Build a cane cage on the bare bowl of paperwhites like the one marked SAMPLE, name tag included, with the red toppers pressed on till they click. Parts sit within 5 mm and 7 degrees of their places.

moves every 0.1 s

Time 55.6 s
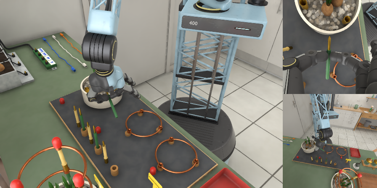C538 R472643427496592539592488537001t500484658i530604673m500509660r470601674e498492472

R502488510516491509500
R503489510516491510500
R503489510516491510500
R503489510516491510500
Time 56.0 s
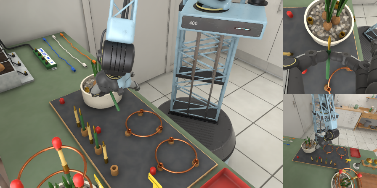C538 R472637431478580556588491547001t500484658i530604673m500509660r470601674e507491461

R503490510515491510500
R503490511515490511500e517505478
R503490512514490511500e517506478
R502490511514491512500e519507477
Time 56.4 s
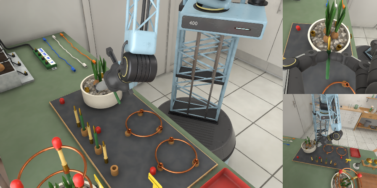C538 R473633436459563566582493557001t500484658i530604673m500509660r470601674e515492452

R503490511514491512500
R503489511513491512500
R503489513513491513500
R503489513512491513500
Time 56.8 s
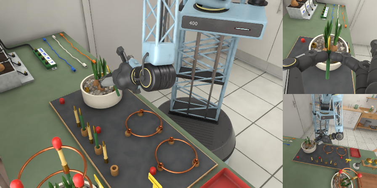C538 R473627442441542569575496566001t500484658i530604673m500509660r470601674e523495444

R503490513512491513500
R503488514512491514500
R503488515511491514500
R503491516510491514500e511517481
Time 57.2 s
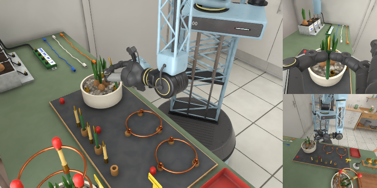C538 R474622447426518565566498575001t500484658i530604673m500509660r470601674e531500435

R502496519510492513500
R501504514507494510500
R501511506
R501510501
